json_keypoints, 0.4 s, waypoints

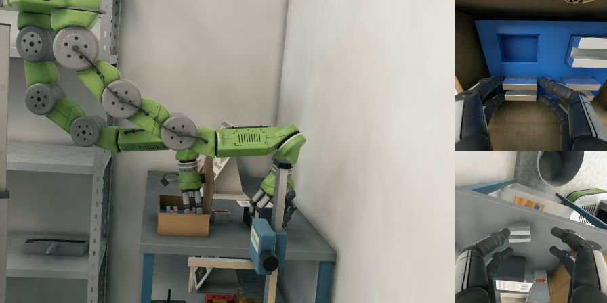R 627 -352 84, 3 25 -97, -99 11 0, 66, tips 18 -41 147, 18 41 147, -18 41 147, -18 -41 147. L 494 -129 41, 16 -7 -99, 41 91 0, 59, tips 18 19 147, 18 -55 147, -18 -55 147, -18 22 147. Base. Camera -371 -1724 537, 51 84 -15, 86 -51 8
{"right": {"points": [624.4, -381.7, 200.6, 670.3, -356.8, 84.3, 584.7, -347.7, 84.3], "thumb": [18.4, -41.4, 146.8], "index": [18.4, 40.6, 146.6], "middle": [-18.4, 40.6, 146.6], "ring": [-18.4, -40.6, 146.5]}, "left": {"points": [474.9, -121.3, 159.4, 509.8, -93.6, 41.3, 477.9, -165.4, 41.1], "thumb": [18.2, 19.5, 146.5], "index": [18.4, -55.0, 146.7], "middle": [-18.4, -55.5, 147.3], "ring": [-18.4, 22.1, 147.5]}, "base": [0.0, 0.0, 0.000]}

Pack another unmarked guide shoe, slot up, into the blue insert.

{"right": {"points": [624.4, -381.8, 200.5, 670.6, -356.9, 84.2, 584.5, -347.8, 84.2], "thumb": [18.4, -41.6, 146.8], "index": [18.4, 40.6, 146.7], "middle": [-18.4, 40.6, 146.7], "ring": [-18.4, -40.7, 146.7]}, "left": {"points": [474.9, -118.2, 192.1, 511.3, -87.2, 74.0, 476.5, -165.7, 73.9], "thumb": [18.3, 25.8, 146.6], "index": [18.4, -55.5, 146.7], "middle": [-18.4, -54.9, 147.4], "ring": [-18.4, 22.2, 147.4]}}
